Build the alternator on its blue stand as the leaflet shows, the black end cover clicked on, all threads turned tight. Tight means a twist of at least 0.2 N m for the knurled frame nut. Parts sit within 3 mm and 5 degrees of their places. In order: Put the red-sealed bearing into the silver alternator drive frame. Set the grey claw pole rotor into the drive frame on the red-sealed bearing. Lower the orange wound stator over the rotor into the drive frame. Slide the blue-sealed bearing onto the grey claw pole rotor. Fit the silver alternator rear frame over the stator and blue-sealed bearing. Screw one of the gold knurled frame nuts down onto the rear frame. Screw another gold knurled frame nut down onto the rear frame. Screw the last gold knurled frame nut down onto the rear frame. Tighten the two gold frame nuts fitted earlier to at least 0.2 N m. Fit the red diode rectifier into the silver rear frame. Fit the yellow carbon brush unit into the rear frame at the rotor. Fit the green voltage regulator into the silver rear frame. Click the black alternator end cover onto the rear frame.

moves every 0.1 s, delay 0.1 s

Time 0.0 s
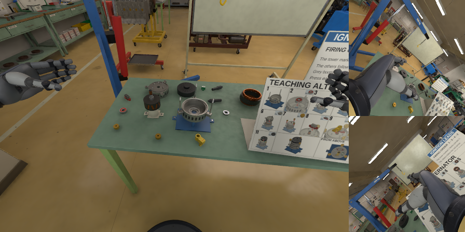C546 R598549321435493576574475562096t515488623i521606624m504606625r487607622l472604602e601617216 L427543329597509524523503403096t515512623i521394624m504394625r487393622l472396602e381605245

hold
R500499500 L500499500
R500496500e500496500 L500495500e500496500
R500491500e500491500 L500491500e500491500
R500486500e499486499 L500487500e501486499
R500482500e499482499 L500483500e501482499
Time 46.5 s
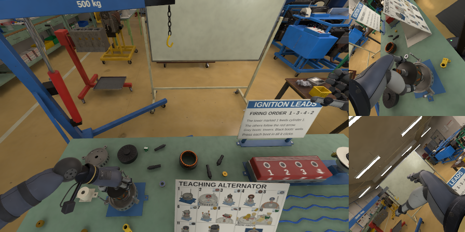C546 R598548321435494576574475562096t515488623i521606624m504606625r487607622l472604602e601617216 L438656293490600499402490482073t516490625i524402626m506402625r490458556l478459551e370591231

hold
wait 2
L501495499
L500498499
L500500500
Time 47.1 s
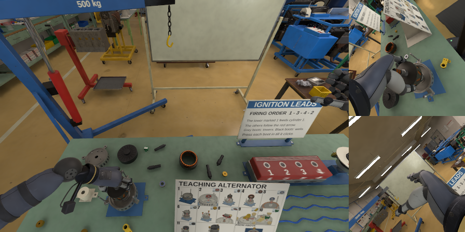C546 R598548321435494576574475562096t515488623i521606624m504606625r487607622l472604602e601617216 L438656293490600499402490482073t516490625i524402626m506402625r490458556l478459551e370591231

L501501500501500499500
L501500500
L501500499
L501500499
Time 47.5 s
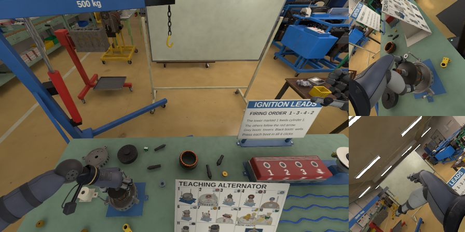C546 R598548321435494576574475562096t515488623i521606624m504606625r487607622l472604602e601617216 L438658293491600500402491482073t516490625i524402626m506402625r490458556l478459551e371592231

L501500499
L501501499
L501501499
L501501499
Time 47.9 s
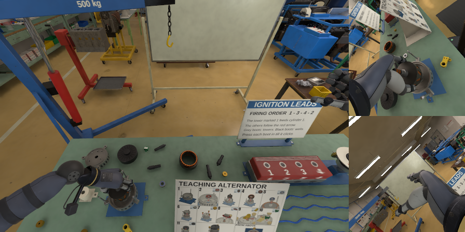C546 R598548321435494576574475562096t515488623i521606624m504606625r487607622l472604602e601617216 L438661293491600500402491481073t516490625i524402626m506402625r490458556l478459551e371593231

L502500499
L502500499
L501500500
L501501500
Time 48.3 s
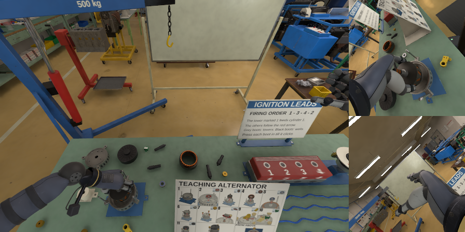C546 R598548321435494576574475562096t515488623i521606624m504606625r487607622l472604602e601617216 L438663293491600500402491482073t516490625i524402626m506402625r490458556l478459551e372594230

L501501500
L501500499
L501500499
L501500499
